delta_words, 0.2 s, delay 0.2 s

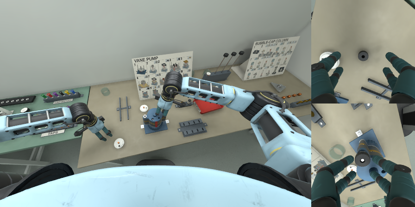R 36 500 280, -13 99 4, -30 0 -95, 36, tips 18 -26 131, 19 26 131, -19 23 131, -19 -23 130. L -307 599 198, 0 100 0, -66 0 75, 89, tips 18 53 131, 19 -52 131, -19 -52 131, -19 52 132. Base. Head 0 57. Camera 1448, 0 84 54, 100 0 0

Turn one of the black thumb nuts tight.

R right 2 near 16 ccw 55 close 1t500500500i500500500m500502500r500498500 L right 0 tipaway 0t500500500i500500500m500500500r500500500 B500500500 E500500
